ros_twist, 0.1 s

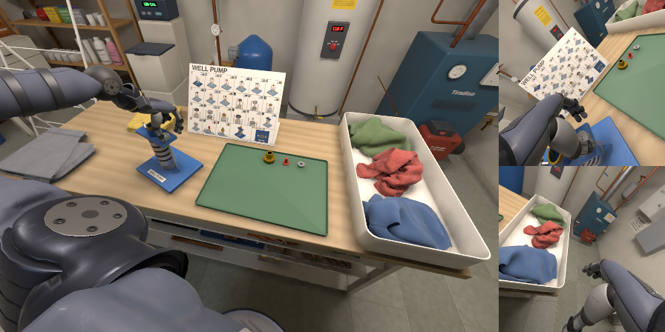R 516 -326 274, 0 0 -100, 100 0 0, 96, tips 15 -12 123, 21 106 124, 4 106 125, -13 107 122, -28 104 102. L 376 543 198, 0 -1 -100, -100 -3 0, 40, tips 16 -16 125, 24 -71 125, 6 -71 125, -10 -41 66, -21 -39 60. Base. Head 36 47. Camera 115 45 586, 55 40 -73, 59 -81 0

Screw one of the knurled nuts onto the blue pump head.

right_twist: {linear: {x: 0.000, y: 0.000, z: 0.000}, angular: {x: 0.00, y: 0.00, z: 0.00}}
right_gripper: {position: 0.096}
right_thumb: {thumb_x: 0.000, thumb_y: 0.000, thumb_z: 0.000}
right_index: {index_x: 0.000, index_y: 0.000, index_z: 0.000}
right_middle: {middle_x: 0.000, middle_y: 0.000, middle_z: 0.000}
right_ring: {ring_x: 0.000, ring_y: 0.000, ring_z: 0.000}
right_little: {little_x: 0.000, little_y: 0.000, little_z: 0.000}
left_twist: {linear: {x: -0.005, y: 0.019, z: -0.001}, angular: {x: 0.00, y: 0.00, z: 0.00}}
left_gripper: {position: 0.037}
left_thumb: {thumb_x: -0.002, thumb_y: -0.011, thumb_z: -0.002}
left_index: {index_x: 0.000, index_y: 0.000, index_z: 0.000}
left_middle: {middle_x: 0.000, middle_y: 0.000, middle_z: 0.000}
left_ring: {ring_x: 0.000, ring_y: 0.000, ring_z: 0.000}
left_little: {little_x: 0.000, little_y: 0.000, little_z: 0.000}
cmd_vel: {linear: {x: 0.000, y: 0.000}, angular: {z: 0.00}}
head: {pan: 0.00, tilt: 0.00}
